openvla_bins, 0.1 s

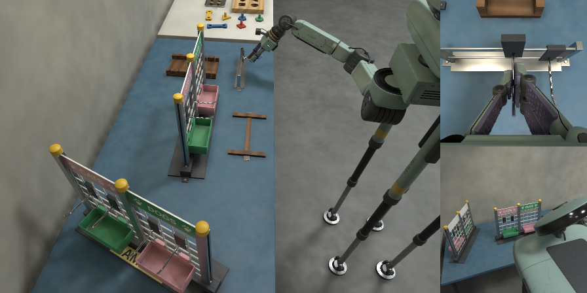R 163 -443 1528, -57 49 66, 12 -75 66, 3. Base. Camera 931, 0 -66 -75

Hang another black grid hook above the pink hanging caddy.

130 132 111 128 129 128 0 128 128 128
